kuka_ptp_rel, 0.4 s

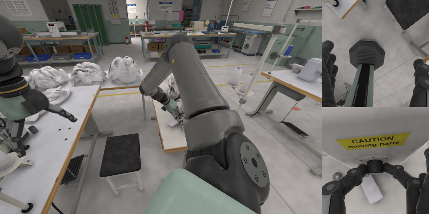R joints -53 139 -2 89 -69 17 -20, 353 -671 880, -47 -50 -73, -71 71 -3, 22, tips 0 -21 145, 23 83 143, 0 18 147, -23 83 143. L joints 134 -15 -124 60 -74 59 -109, 554 -90 1105, 0 0 -100, 0 -100 0, 126, tips 0 76 145, 23 -74 147, 0 -74 147, -23 -74 147. Torso joints 666. Camera 105 -76 1406, 45 -66 -60, -82 -57 0

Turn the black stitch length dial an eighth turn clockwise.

R: PTP_REL {A1 3.47, A2 -1.31, A3 -0.10, A4 10.60, A5 0.21, A6 -14.88, A7 17.64}
R: GRIP(7.2)
R: SET_index({index_x 0.0, index_y -1.0, index_z 0.4})
R: SET_ring({ring_x 0.0, ring_y -1.0, ring_z 0.4})
L: PTP_REL {A1 -0.04, A2 -0.02, A3 -0.09, A4 -0.08, A5 0.03, A6 0.06, A7 -0.06}
